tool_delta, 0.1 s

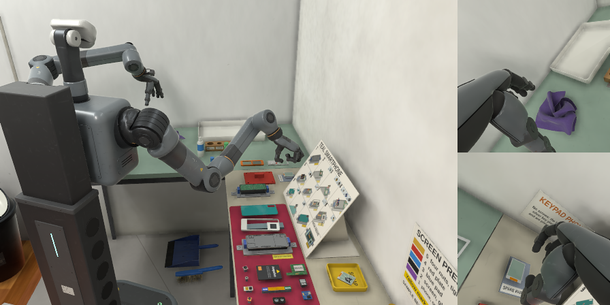R 237 721 1326, -1 100 -1, 99 1 -15, 24, tips 17 18 108, 26 74 109, 6 44 75, -13 40 67. L -356 525 1603, 0 100 0, -33 0 -94, 96, tips 17 13 122, 29 -106 123, 6 -107 125, -18 -107 121. Base. Camera 792, -1 45 89, 100 2 0

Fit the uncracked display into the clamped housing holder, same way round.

R503502529499501500501t500500500i500499500m500500500r500500499 L500501499 B500500500
